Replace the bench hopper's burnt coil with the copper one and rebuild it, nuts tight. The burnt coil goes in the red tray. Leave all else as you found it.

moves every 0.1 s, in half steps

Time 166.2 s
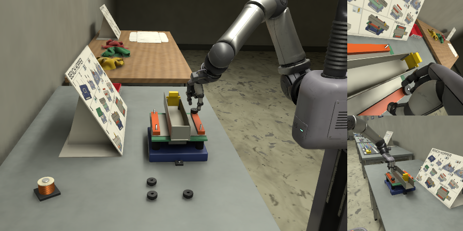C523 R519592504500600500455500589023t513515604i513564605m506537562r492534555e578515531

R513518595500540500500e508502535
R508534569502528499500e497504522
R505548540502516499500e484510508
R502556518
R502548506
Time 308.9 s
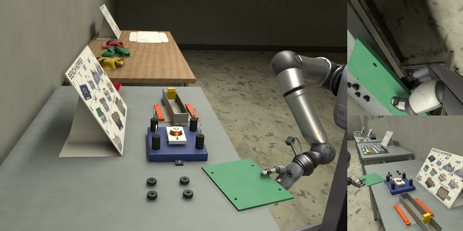C523 R566630455408479467481598491010t513526604i520548606m505549605r492534555e591561514

Rt499504500i500494500m500495500
Rt500504500i499499499m500500499
Rt500504500i499500499m500501499
Rt500504500
Rt500505500
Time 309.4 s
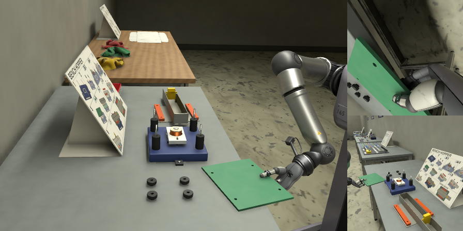C523 R566630455408479467481598491005t513531605i520548606m505549605r492534555e591561514

Rt502516493i498489496m500491496r500500499
Rt505532481i496479490m499483490r500500498
Rt508542467i494473484m498477484r500500497
Rt508541468i494475485m498479486
R503486501t508541468i495475485m498479486r500500498
R503468501r500500498
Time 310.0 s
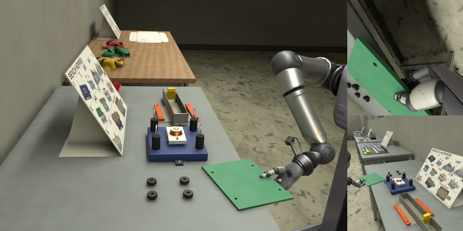C523 R566630455408480467482598491000t513534604i520546605m505547604r492534552e591561514

R502444499m498478486r500500498
R502428499e500454525
R502416499r500500498
R500414500
R500414500
